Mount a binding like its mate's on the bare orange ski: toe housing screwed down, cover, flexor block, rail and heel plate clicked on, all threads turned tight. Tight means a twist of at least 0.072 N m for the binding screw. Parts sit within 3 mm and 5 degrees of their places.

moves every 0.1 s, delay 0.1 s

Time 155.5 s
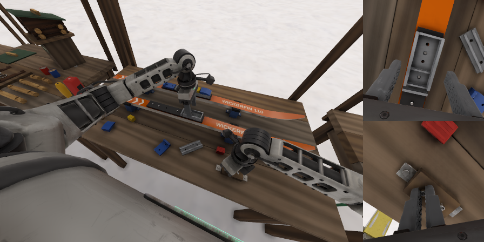C551 R546628287500600500584500555008e605573246 L510601347517598493470499405068e436566321 E523552

R500497500 L464469506496473503500e469471505
R500494500 L462475506496472504500e468474501
R500489500 L462481506496472503500e470478497
R499485501 L462485506496471503500e470482493
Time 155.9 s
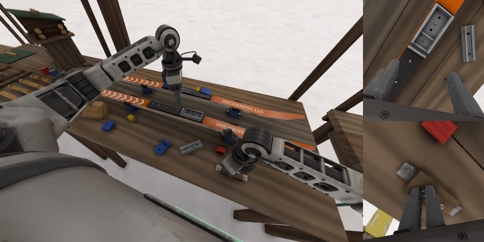C551 R546626287500600500584500555008e606572246 L495588349515599494510493401068e423555322 E523552

R496482508500497500500 L462487506496471503500
R492480518500494500500 L462489506496472503500
R486479531500491500500 L461491507496472503500
R481478540500487500500 L461492507497471503500
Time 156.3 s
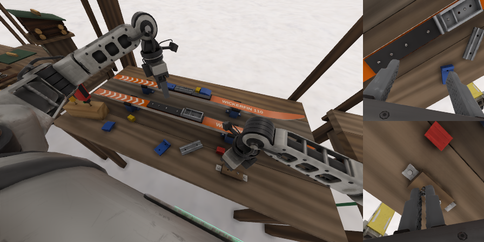C551 R544618293500600500580500560008e602569254 L478583352513599495552489415068e411550317 E523552

R479479545500485500500 L462493507497471503500
R478481547500485500500 L462494506497471503500
R478482548500485500500 L461495507497471503500
R478483548501485500500 L461495507497472503500
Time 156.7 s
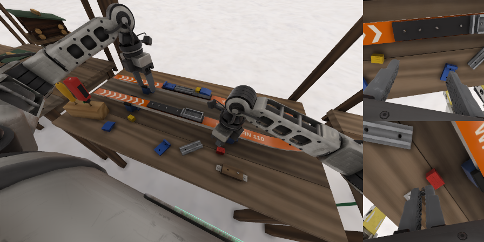C551 R535609313500600499565501576008e589562270 L461580355511599496584489446068e402547311 E523552

R478485548501485500500 L462495506498472503500
R479487547501485500500 L462496506498471503500
R480491544501486500500 L462496507498471503500
R483497539501488500500 L462496507498472503500
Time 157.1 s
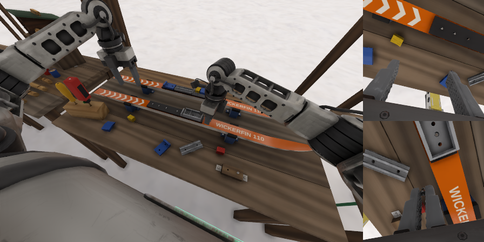C551 R525603333500600499546501589008e571553282 L444578358509600497599491488068e395543305 E523552

R489504527501492500500 L462496506498472503500
R495508513501496500500 L462496506499471503500
R499507505 L462496506499471502500
L462496506499471502500
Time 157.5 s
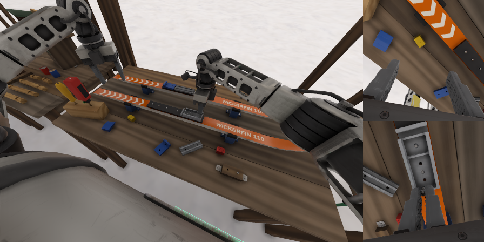C551 R521604343500600500537500593008e562551284 L427576361506600497595495531068e390539300 E523552

L462496507499472503500
L462495507500472503500
L462495506500471502500
L461496506500471502500
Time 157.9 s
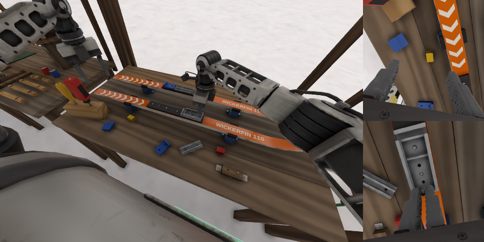C551 R521605343500600500537500593008e562551284 L410574364504600499573498569068e388537297 E523552

L462496507500471502500
L462496507500472502500
L464496506500473502500
L468496505500476502500
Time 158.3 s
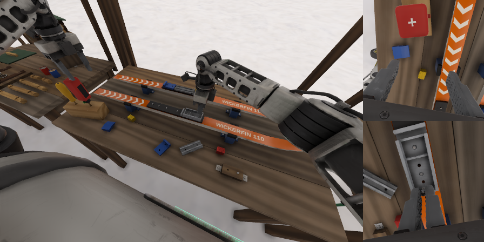C551 R521605343500600500537500593008e562551284 L393573367502600499536500593068e388537298 E523552

L476498504500482502500
L485499503500488501500
L492499502500494501500
hold
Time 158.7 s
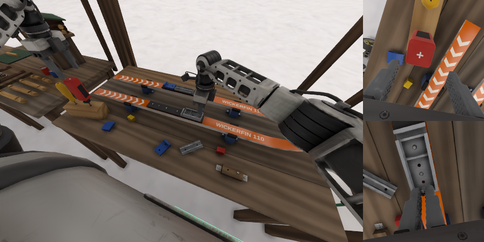C551 R521605343500600500537500593008e562551284 L384572368500600499512501599068e389537300 E523552

hold
hold
R499504500
R498509501
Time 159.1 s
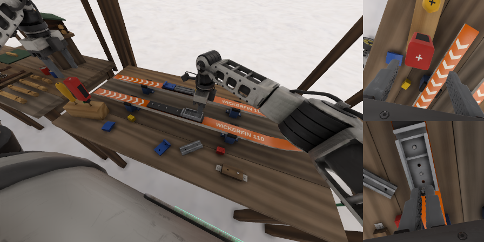C551 R521605343500600500537500593008e562551284 L384572368500600499512501599068e389537300 E523552

R499511501
R500511500
R500510500
R500509500
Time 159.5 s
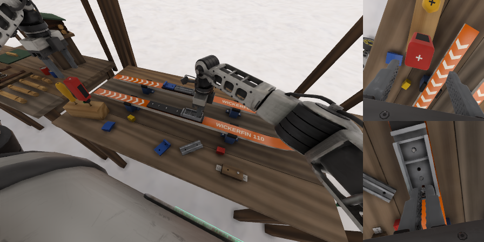C551 R521610343500600500537500593008e561553284 L384572368500600499512501599068e389537300 E523552

R500507500
R500507500
R500508500
R500509500
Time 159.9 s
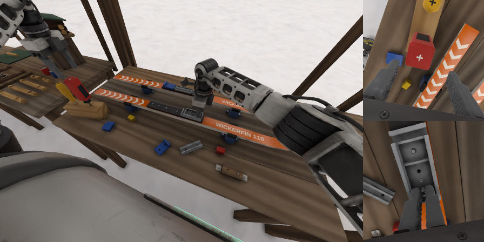C551 R521611344500600500537499593008e561553284 L384572368500600500512500599068e390537300 E523552

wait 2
R500504500
R500500500
R501499500
hold
R501501500
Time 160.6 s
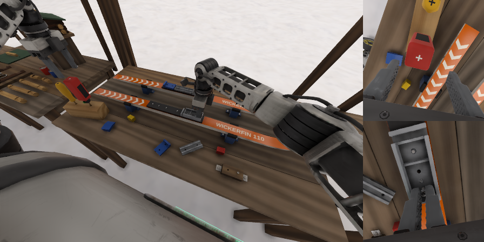C551 R521611343500600500537500593008e561553284 L384572368500600499512501599068e389537300 E523552

R500504500
R500505500
R500504500
R500504500
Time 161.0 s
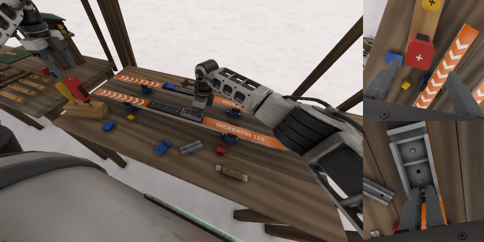C551 R521612343500600500537500593008e561554283 L384572368500600499512501599068e389537300 E523552

hold
R500502500
hold
hold
R500501500500500500510
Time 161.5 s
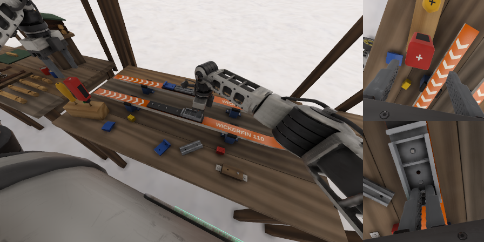C551 R521613343500600500537500593008e561554283 L384572368500600499512501599068e389537300 E523552

R500501500500500500505
hold
hold
hold
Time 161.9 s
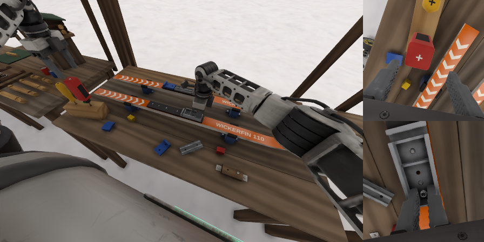C551 R521613343500600500537500593013e561554283 L384572368500600499512501599068e389537300 E523552

hold
R500498500
R500494500
R500489500
R500485500
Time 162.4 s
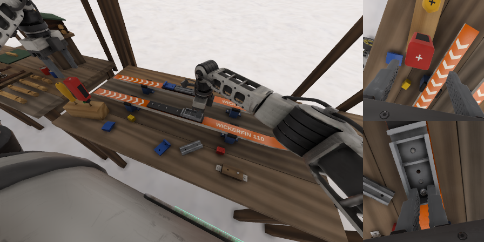C551 R521611343500600500537500593013e561553283 L384572368500600499512501599068e389537300 E523552

R502485497
R505489490
R511495481500500500509e526508493
R518501471
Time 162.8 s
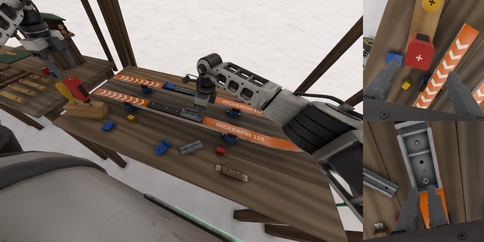C551 R523606339500600500537500593022e568553282 L384572368500600499512501599068e390537300 E523552

R522505463
R523507459
R524508457
R525509456
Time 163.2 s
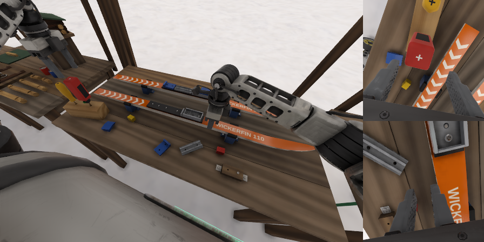C551 R533608322500600501537499593022e587559273 L384572368500600499512501599068e390537300 E523552

R525510457
R524512457499501500500
R524512457
R524511458
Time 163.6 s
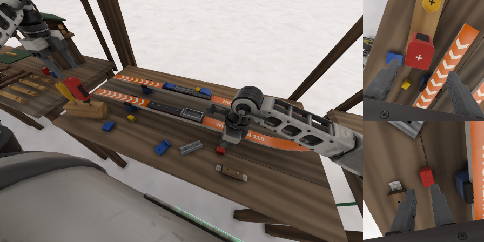C551 R544613303500600501538499593022e602562260 L384572368500600499512501599068e390537300 E523552

R523510461
R521510464
R517508470
R512506479
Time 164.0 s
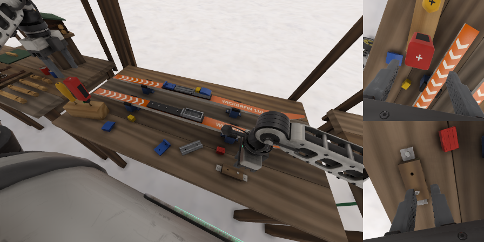C551 R553617287500600500538500593022e612563245 L384571368500600499512501599068e389537300 E523552

R507503488
hold
hold
hold
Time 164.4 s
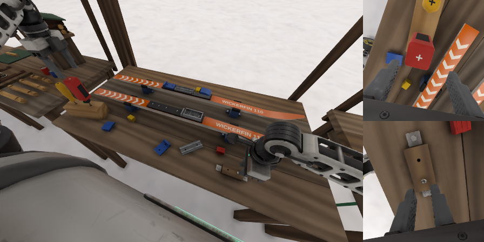C551 R555618284500600500538500593022e613563242 L384572368500600499512501599068e389537300 E523552

R500509501
R500518501
R500523500
R500522500
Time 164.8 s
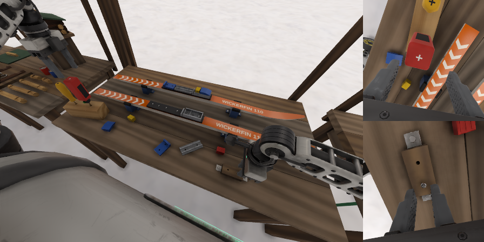C551 R555624284500600500538500593022e612565242 L384572368500600499512501599068e389537300 E523552

R500515500
R500507500
hold
hold
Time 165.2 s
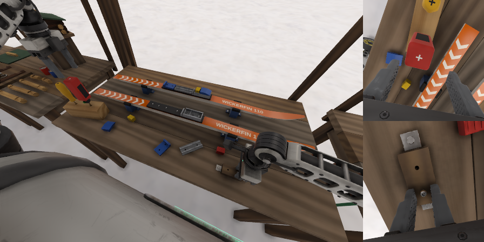C551 R555628284500600500538500593022e612567241 L384572368500600499512501599068e389537300 E523552

R500500500500501501478
hold
R500500500500500500500
hold
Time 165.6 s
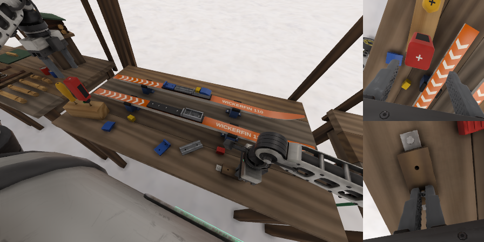C551 R555628284500600500538500592008e612567241 L384572368500600499512501599068e390537300 E523552

hold
R500497501
R500493501
R500489500
R499486501
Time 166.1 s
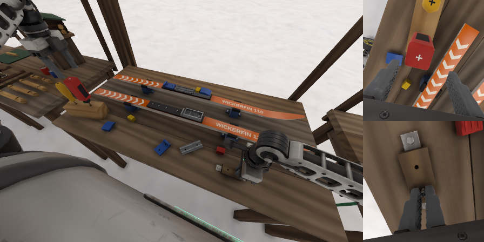C551 R555626284500600500538500592008e612566241 L384572368500600499512501599068e389537300 E523552

R495483507
R489481516
R481481528
R475481537
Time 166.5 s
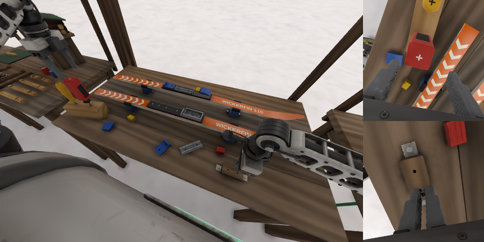C551 R550618291500600500538500592008e609564249 L384571368500600499512501599068e389537300 E523552

R472482542
R471483544
R471484544501499500500
R471485544
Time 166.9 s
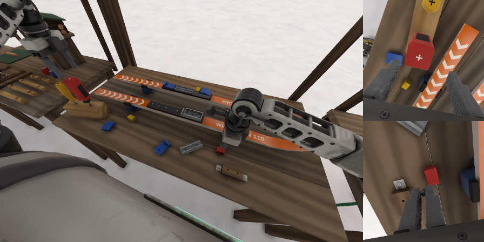C551 R538610310500600499538500593008e595561267 L384571368500600499512501599068e389537300 E523552

R471486544
R471487545
R470488545
R471490544501499500500
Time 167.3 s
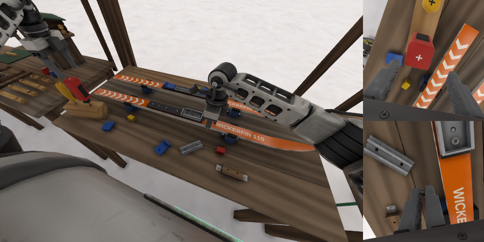C551 R525604330500600499537501593008e576555279 L384571368500600499512501599068e389537300 E523552

R473494542
R476498537
R484504525
R493508513
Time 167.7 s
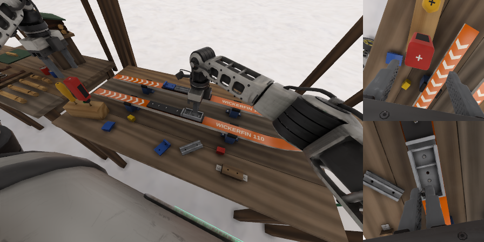C551 R514603344500600499537501593008e555548285 L384572368500600499512501599068e390537300 E523552

R499507506
hold
hold
R500500500
R500501500
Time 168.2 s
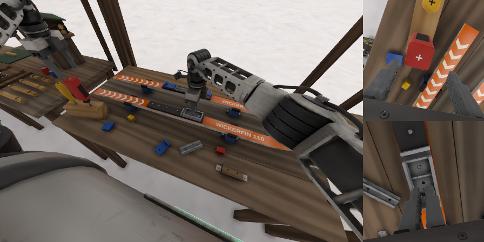C551 R514605346500600500537500593008e553549285 L384572368500600499512501599068e390537300 E523552

R500504500
R500508500
R500511500
R500512500
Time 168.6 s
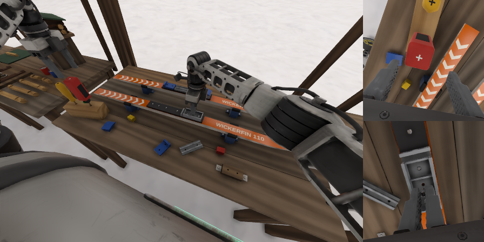C551 R514608346500600500537500593008e552550285 L384572368500600499512501599068e389537300 E523552

R500510500
R500508500
R500506500
R500506500
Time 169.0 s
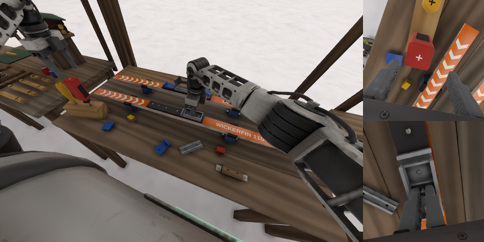C551 R514612346500600500537500593008e552552285 L384572368500600499512501599068e390537300 E523552

R500505500
R500503500
hold
R500501500
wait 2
R500501500500500500510 L497505497500501500500
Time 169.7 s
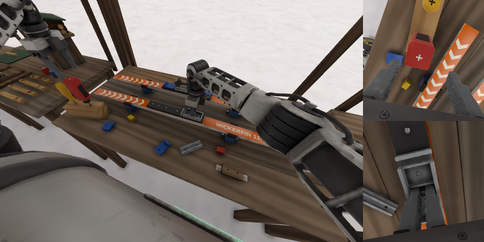C551 R514613346500600500537500593008e551552284 L384572368500600499512501599068e389537300 E523552

R500501500500500500505 L494511494501502500500
L493518495501502500500
L495522497
L498525498
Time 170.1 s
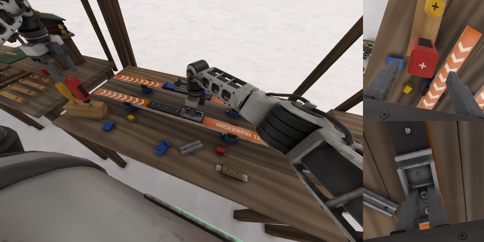C551 R514613346500600500537500593013e551552284 L382577367500600500515500599068e387536295 E523552

L499525499
L500522500
L500519500
L500513500
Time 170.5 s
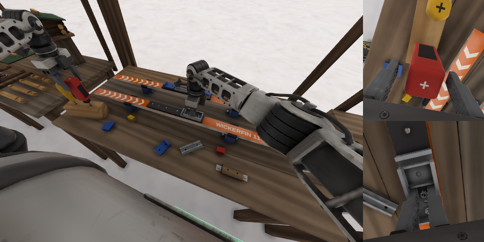C551 R514613346500600500537500593013e551552284 L381588366500600500515500599068e386537294 E523552

L500506500
hold
hold
L500500500500500500460
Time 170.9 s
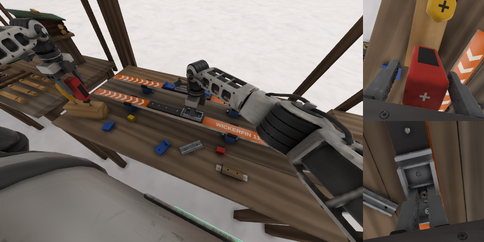C551 R514613346500600500537500593013e551552284 L381590366500600500515500599068e386537294 E523552

hold
hold
hold
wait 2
R500496500 L500493500
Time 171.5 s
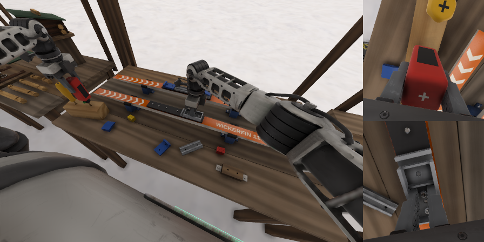C551 R514613346500600500537500593013e551552284 L381590366500600500515500599042e386537294 E523552

R500492500 L500485500
R500487500 L500474500
R501483499 L501465500
R505483494502501501500 L501460500
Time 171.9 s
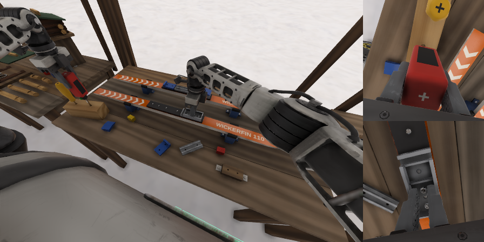C551 R514608346500600500537500593013e553550285 L381580366500600500515500599042e386536295 E523552

R510484488504502501500e534506496 L502460500500501500500
R517486480506503500500 L508470498500503500500
R520487475508504500500 L515483497500504500500
R523487469510504501500 L527490496500508500500
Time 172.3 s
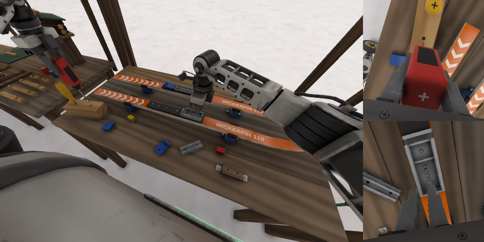C551 R521601338500600510541491591013e571553281 L385568365500600500518500598042e388536297 E523552

R526487465511505502500 L541492494500512500500
R529487464512506502500 L551493491500515500500
R529487463512505502500 L555494490500516500500
R528488463512505502500 L555496491500516500500
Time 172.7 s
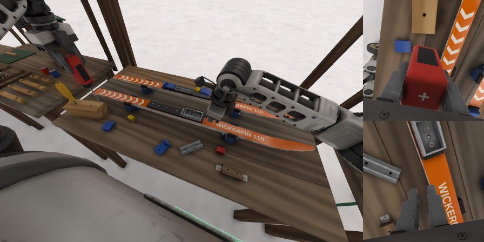C551 R532595323499596528548476584013e594555270 L405565362499600500538500592042e388536297 E523552

R528488464512505502500 L555497491500516499500e508504512
R527489465511505503500 L556497491500516499500e512505516
R525490468510505503500 L555497491500516500500e514504518
R520492475508504502500 L555498491499516500500e516501519
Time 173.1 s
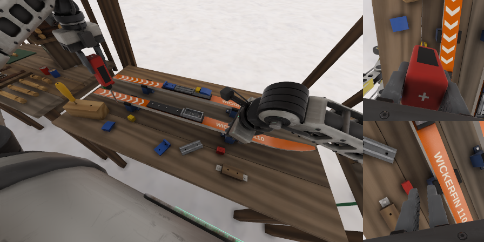C551 R544590308498589545556464575013e610556254 L429564358499600500560500580042e392538303 E523551

R514495482505502501500 L555498492500516499500e517494520
R508497490503501501500 L555499492500517499500e520492521
L555499491500516500500e522490522
L555499491500516500500e524487522
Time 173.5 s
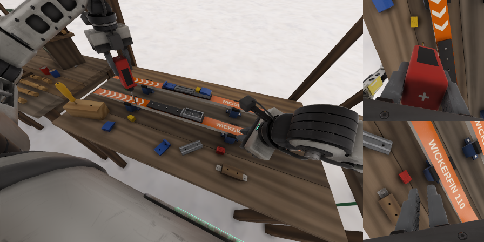C551 R548589302497587550558461571013e614556246 L454564354500600500578500563042e401535312 E523551

Re500500501 L554498491500516499500e527485521
L555498491500516499500e530484520
L555498491500516500500e534485520
L555498491500516500500e537490519
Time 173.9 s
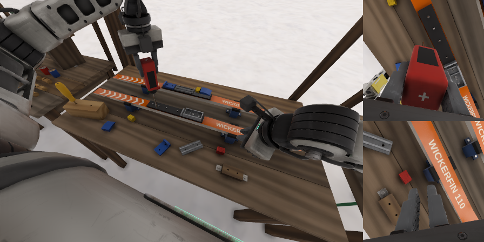C551 R548588302498587550558461571013e614556247 L478563350500600500591500542042e415529321 E523552

L555498491500516500500e542492518
L555498491500516500500e542486514
L555498491500516499500e543487511
L552498491500516499500e546493509
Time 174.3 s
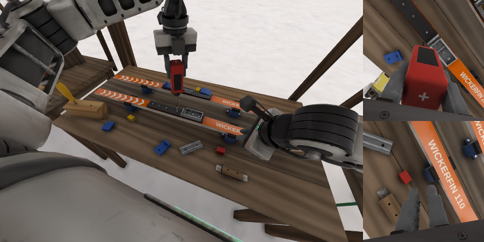C551 R548589302498587550558461572013e614556247 L502563346500600500598500519042e434524328 E523552

L550499492500515500500e546496506
L541499494500512500500
L528498495500508499500
L514498497501504499500
